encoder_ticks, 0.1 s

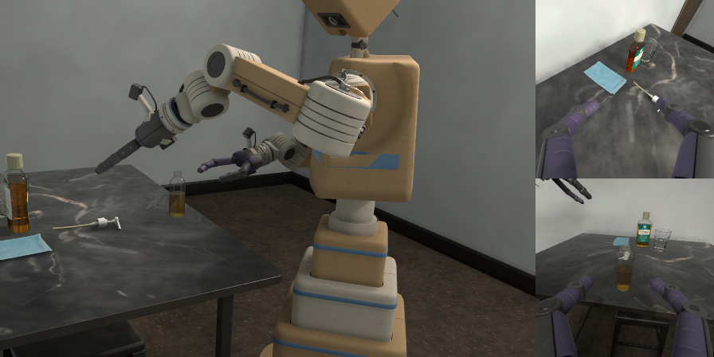R joints 29 21 -75 124 17 -40 113, 363 78 95, 60 77 -20, 79 -61 0, 76, tips 0 -50 146, 0 43 147. L joints 84 96 -62 129 -56 -11 -146, 444 440 203, 79 -12 -60, -4 -99 14, 76, tips 0 50 146, 0 -43 147. Torso joints 365. Camera -30 1351 460, 19 -95 -27, -98 -21 6
2382,2286,1195,3454,2237,1595,3335,76,0,-50,146,0,43,147,3004,3136,1344,3516,1416,1922,390,76,0,50,146,0,-43,147,365

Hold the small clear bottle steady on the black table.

2382,2287,1194,3454,2236,1597,3336,65,0,-42,146,0,38,147,3024,2938,1346,3502,1235,1753,584,61,0,42,146,0,-35,147,365
